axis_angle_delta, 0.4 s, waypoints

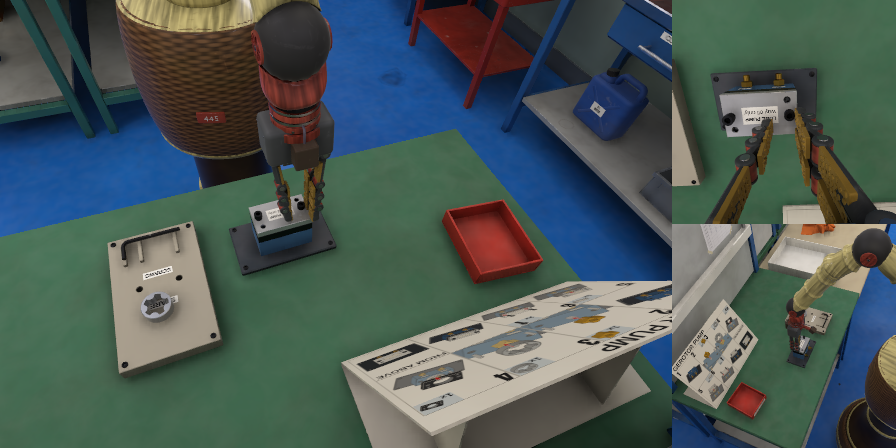R 529 180 100, 1 1 -100, -26 97 1, 27. Base. Camera 953 165 619, -59 11 -80, 11 99 5

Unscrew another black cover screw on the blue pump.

position: -3.6 -0.8 0.1; rotation: -0.78 0.11 0.61 0.6; gripper: 2.6
base: 0.0 0.0 0.0
